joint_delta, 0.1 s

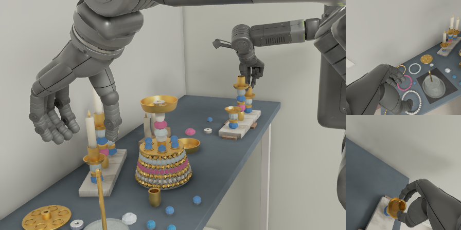R joints 35 76 -41 90 43 -95 107, 379 -610 126, 1 0 -100, -12 -99 0, 28, tips 12 25 124, 24 67 125, 5 68 125, -10 43 56, -22 42 51. L joints 48 116 -43 120 113 -50 13, 327 433 337, 0 -20 -98, -100 0 0, 47, tips 15 -16 124, 21 -78 126, 4 -78 125, -12 -78 122, -27 -80 109. Torso joints 365. Base. Camera 13 841 518, 40 -86 -32, -91 -41 -5

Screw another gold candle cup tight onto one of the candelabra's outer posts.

R529519520525515465461522t503487500i500512500m500512500r500499505l500499504 L500500500500500500500501t500500500i500500500m500500500r500500500l500500500 B500500500
